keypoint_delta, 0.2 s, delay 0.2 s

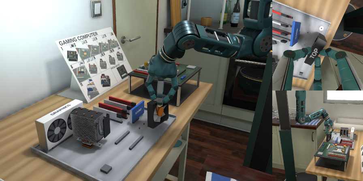R 84 364 735, -2 100 1, 75 2 -67, 23, tips 0 -28 153, 13 8 150, -14 8 149. Base. Camera 488, 0 41 91, 100 0 0

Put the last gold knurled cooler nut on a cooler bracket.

R486510478502499496480500516t500524490i481489488m517490488 B500500500
